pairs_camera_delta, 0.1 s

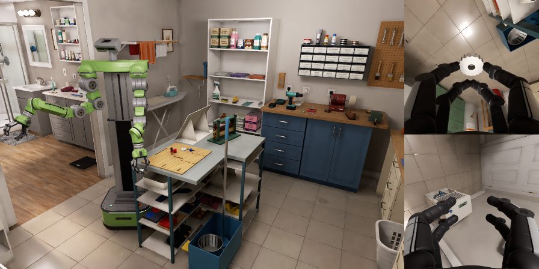R -1240 9 1742, -42 86 -29, -41 -47 -78, 53, tips 19 -34 146, 18 35 146, -18 35 146, -18 -34 146. L -385 234 1708, 10 99 12, 91 -14 38, 36, tips 19 25 146, 18 -27 146, -18 -8 147, -18 4 147. Base. Camera 896, 1 -94 -35

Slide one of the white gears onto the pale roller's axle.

R: rotation rx=+0.0 ry=+0.0 rz=+0.1 grip=+1 thumb thumb_x=+0 thumb_y=+0 thumb_z=+0 index index_x=+0 index_y=+0 index_z=+0 middle middle_x=+0 middle_y=+0 middle_z=+0 ring ring_x=+0 ring_y=+0 ring_z=+0 | L: position x=+5 y=-2 z=+6 rotation rx=+1.0 ry=+0.3 rz=+0.6 grip=-15 thumb thumb_x=+0 thumb_y=-5 thumb_z=-1 index index_x=+0 index_y=+8 index_z=-2 middle middle_x=+0 middle_y=+10 middle_z=-4 ring ring_x=+0 ring_y=-11 ring_z=-5 | base forward=+0 left=+0 turn_left=+0.0
